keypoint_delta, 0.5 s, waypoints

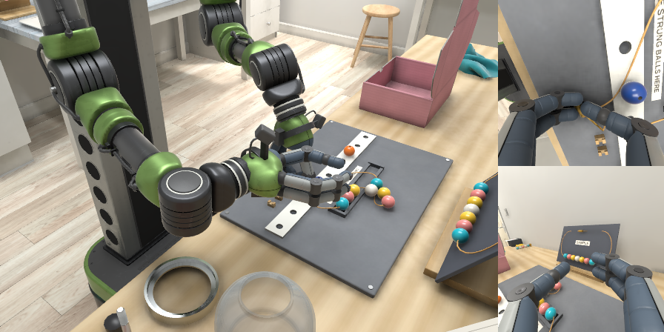R 135 374 498, 100 0 -1, -1 0 -100, 30, tips 0 -24 146, 12 23 147, -12 23 147. L 85 522 672, 0 100 0, 57 0 -82, 0, tips 0 8 128, 12 -6 130, -12 -10 131. Base. Camera 523, 0 59 81, 100 0 0

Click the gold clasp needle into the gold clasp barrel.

R500500500500500495500500504t500500500i500500500m500500500 L491500503t500498499i500500500m500503498 B500500500
